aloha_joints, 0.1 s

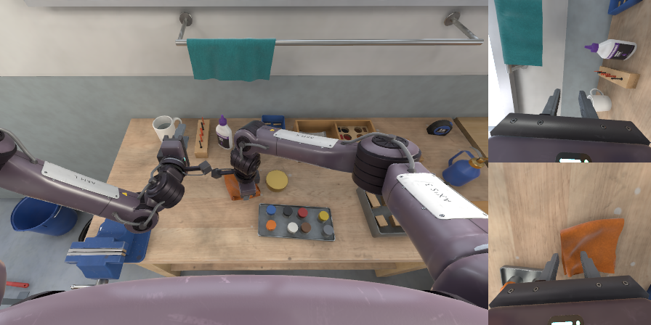R joints 64 9 -95 67 -70 -22 45, 475 -2 37, 4 1 -100, 98 18 4, 42. L joints 81 39 -146 109 80 -59 -29, 563 182 242, 99 -1 -17, -17 0 -99, 36. Torso joints 921. Base. Head 0 56. Camera 128 2 739, 55 0 -83, 0 -100 0
[1.420, 0.673, -2.554, 1.899, 1.393, -1.022, -0.506, 0.32, 1.121, 0.154, -1.652, 1.167, -1.213, -0.382, 0.782, 0.38, 0.921, 0.000, 0.000, 0.000, -0.001, 0.978]

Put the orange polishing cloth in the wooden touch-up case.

[1.421, 0.673, -2.554, 1.900, 1.393, -1.022, -0.505, 0.32, 1.108, 0.147, -1.661, 1.142, -1.191, -0.382, 0.763, 0.38, 0.921, 0.000, 0.000, 0.000, -0.001, 0.978]
